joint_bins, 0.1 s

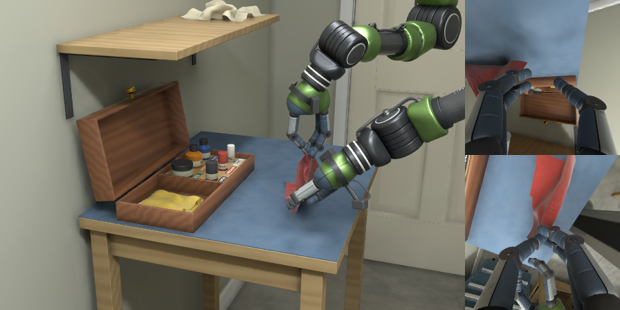R joints -61 -5 101 -24 -68 -150, 314 82 153, 1 -16 -99, -86 -51 7, 0, tips 0 -1 145, 12 0 147, -12 7 148. L joints -8 -42 100 -79 -26 -27, 298 206 87, 63 -32 -71, 46 89 0, 35, tips 0 27 145, 12 -25 147, -12 -25 147. Torso joints 839. Base. Camera 92 1270 559, 30 -90 -33, -95 -31 0

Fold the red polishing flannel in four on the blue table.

129 131 123 128 130 127 0 128 128 128 128 128 128 128 128 128 128 128 128 128 128 128 71 128 128 128 128 128 128 128 128 128 128 128 128 128
